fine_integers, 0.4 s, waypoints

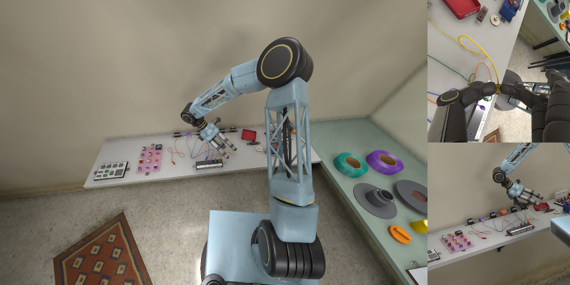R 556 188 150, -12 -62 -78, -78 -43 46, 5, tips 0 -16 158, 30 103 173, 0 12 161, -30 103 172. Camera 17 208 831, 64 4 -77, 6 -100 0
55624,18796,15001,22106,-11201,2389,484,0,-1622,15846,3034,10255,17259,0,1193,16058,-3034,10292,17225

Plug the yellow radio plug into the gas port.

53093,24224,14385,19756,-12122,5189,0,0,-209,14958,3034,9920,17372,0,-1101,14571,-3034,9800,17493
